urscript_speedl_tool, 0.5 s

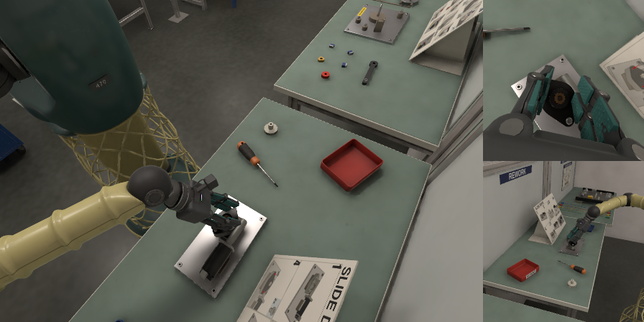R -83 655 279, 61 79 5, 9 0 -100, 41. Camera 746, -6 83 56, 100 8 0

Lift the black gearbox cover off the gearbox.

speedl(in_tool([-0.005, 0.001, 0.006, 0.00, 0.00, 0.00]), a=5)
rq_move(253)
